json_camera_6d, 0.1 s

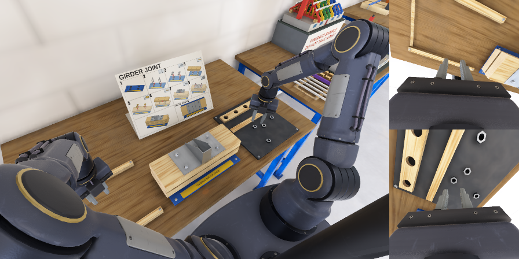R 293 -47 960, -3 66 75, 94 28 -20, 29. L -276 191 600, -3 65 76, 62 -58 52, 29. Base. Camera 760, 3 -65 -76
{"right": {"position": [0.293, -0.047, 0.960], "rotation": [0.340, -0.701, 0.627, 0.940, 0.277, -0.201], "gripper": 0.029}, "left": {"position": [-0.276, 0.191, 0.600], "rotation": [-0.784, -0.487, 0.385, 0.619, -0.584, 0.525], "gripper": 0.029}, "base": [0.000, 0.000, 0.000]}

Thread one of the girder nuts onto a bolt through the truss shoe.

{"right": {"position": [0.296, -0.038, 0.987], "rotation": [0.224, -0.734, 0.641, 0.974, 0.191, -0.121], "gripper": 0.029}, "left": {"position": [-0.276, 0.191, 0.600], "rotation": [-0.784, -0.487, 0.384, 0.619, -0.584, 0.525], "gripper": 0.029}, "base": [0.000, 0.000, 0.000]}
